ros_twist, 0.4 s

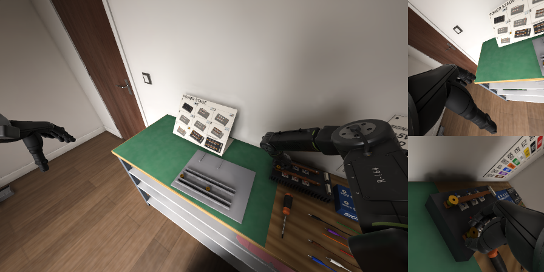R 518 -452 83, -2 -1 -100, -23 -97 1, 22, tips 12 22 104, 20 55 105, 6 57 105, -9 36 47, -18 35 42. L 426 332 403, 0 0 -100, -100 0 0, 81, tips 13 10 103, 18 -89 104, 3 -90 105, -11 -90 102, -24 -88 86. Base. Camera 139 -10 664, 75 -10 -65, -13 -99 0

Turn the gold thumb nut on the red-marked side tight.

right_twist: {linear: {x: -0.001, y: 0.001, z: 0.000}, angular: {x: 0.01, y: 0.00, z: 2.06}}
right_gripper: {position: 0.024}
right_thumb: {thumb_x: 0.000, thumb_y: 0.000, thumb_z: 0.000}
right_index: {index_x: 0.000, index_y: 0.000, index_z: 0.000}
right_middle: {middle_x: 0.000, middle_y: 0.000, middle_z: 0.000}
right_ring: {ring_x: 0.001, ring_y: -0.004, ring_z: 0.014}
right_little: {little_x: -0.002, little_y: -0.003, little_z: 0.011}
left_twist: {linear: {x: -0.002, y: -0.002, z: 0.001}, angular: {x: 0.00, y: 0.00, z: 0.00}}
left_gripper: {position: 0.081}
left_thumb: {thumb_x: 0.000, thumb_y: 0.000, thumb_z: 0.000}
left_index: {index_x: 0.000, index_y: 0.000, index_z: 0.000}
left_middle: {middle_x: 0.000, middle_y: 0.000, middle_z: 0.000}
left_ring: {ring_x: 0.000, ring_y: 0.000, ring_z: 0.000}
left_little: {little_x: 0.000, little_y: 0.000, little_z: 0.000}
cmd_vel: {linear: {x: 0.000, y: 0.000}, angular: {z: 0.000}}
